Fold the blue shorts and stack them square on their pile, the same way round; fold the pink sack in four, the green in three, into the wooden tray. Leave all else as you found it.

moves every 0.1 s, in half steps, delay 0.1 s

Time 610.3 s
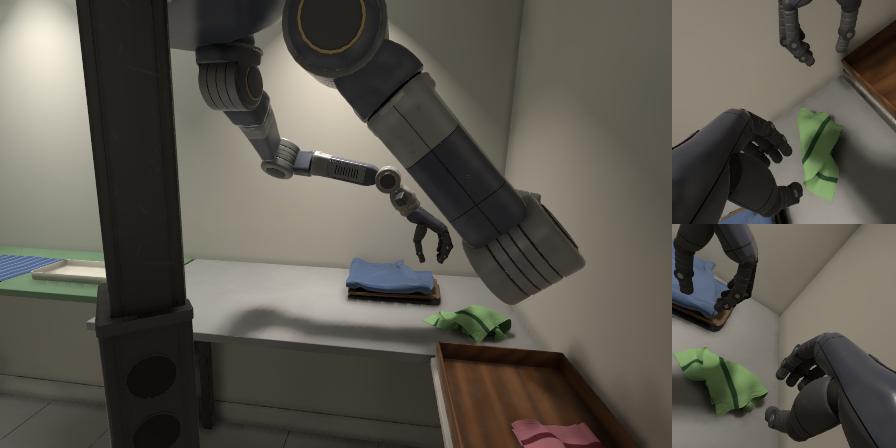C512 R590571455509596527533472590034t515523625i521571625m504571625r487572622l472574609e546528346 L563574487503600499401503512032t514477625i521429625m504429626r487429622l472427609e460512511

R516492528514492495500t500497500 L511496515501504504500t501503500i500497500m500497499r500497500l500497500
R512492523509492496500i500502500m500502500r500502500l500502500 L508496511502504503500t501503500m500497500l501497500
R507494517508494497500 L504498509i500498500e515486504
R505496511506496498500 L502498506501502502500m500499500l500499500e511490502
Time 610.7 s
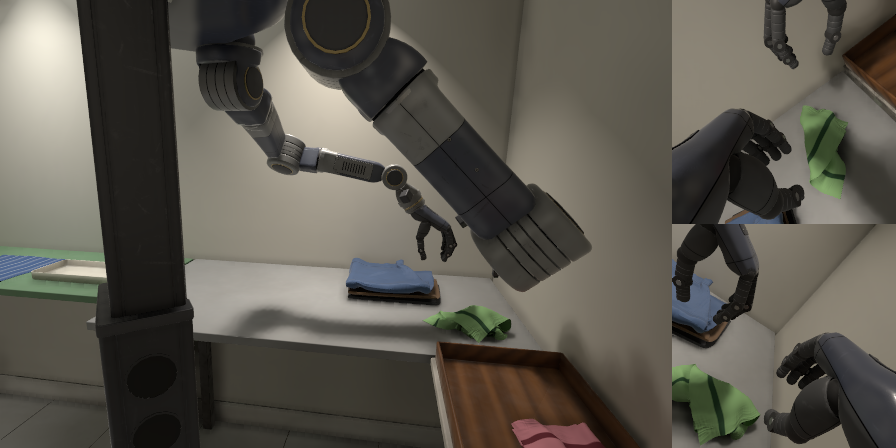C512 R593570461510593535526463589039t514520625i521574625m504574625r487575622l472576609e549526349 L565574490501600500401501515039t515480625i521426625m504426625r487426622l473423609e464509512

R501498504503498498500 Lt500501500e509496499
hold
hold
hold
hold
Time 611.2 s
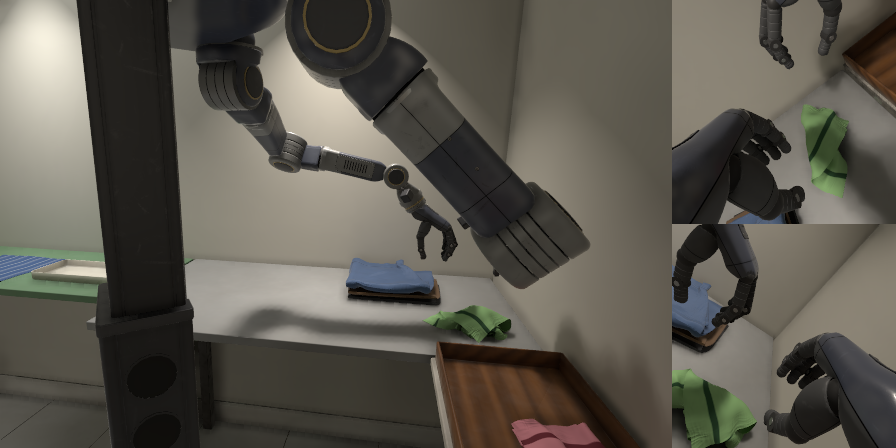C512 R593569461511593536525462589039t514520625i521574625m504574625r487575622l472577609e549526349 L565574490500600500401500516040t515481625i521426625m504426625r487426622l472423609e464508512

R499504498e508500501 L499506498e504508499
R499516498e508512501 L499518498e504520499
R499530498e504528502 L499530498e503532500
R497542500e501540504 L499538498e503540498
